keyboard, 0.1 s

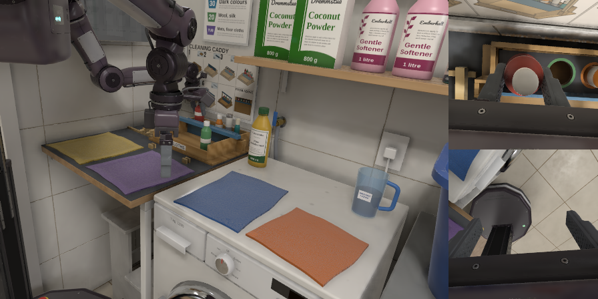R -109 277 648, 0 100 0, 19 0 -98, 110. L -87 356 1443, 25 93 29, 77 -1 -64, 44. Base. Camera 1321, 3 35 94, 100 -8 0

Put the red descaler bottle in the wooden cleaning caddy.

L> f3 x3
